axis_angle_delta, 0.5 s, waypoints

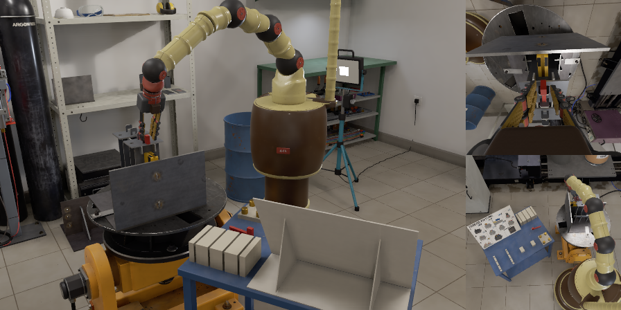R 603 -472 955, -28 -29 -92, 72 -69 0, 32. Base. Camera 2057 209 1439, -91 -22 -34, -23 97 -1

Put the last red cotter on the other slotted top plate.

position: 0.0 0.2 2.6; rotation: -0.59 0.28 -0.76 0.1; gripper: 3.1
base: 0.0 0.0 0.0
